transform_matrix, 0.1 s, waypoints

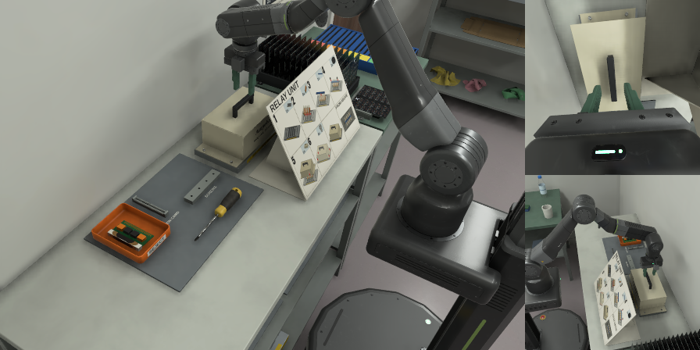R 680 -121 192, -1 0 -100, -100 1 1, 42. Base. Camera 74 901 934, 34 -66 -68, -87 -50 5
matrix: -0.013 -1.000 -0.006 0.680 -1.000 0.013 -0.001 -0.121 0.001 0.006 -1.000 0.192; gripper: 0.042
base: 0.000 0.000 0.000

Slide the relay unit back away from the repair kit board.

matrix: -0.002 -1.000 -0.002 0.680 -1.000 0.002 -0.002 -0.121 0.002 0.002 -1.000 0.158
base: 0.000 0.000 0.001
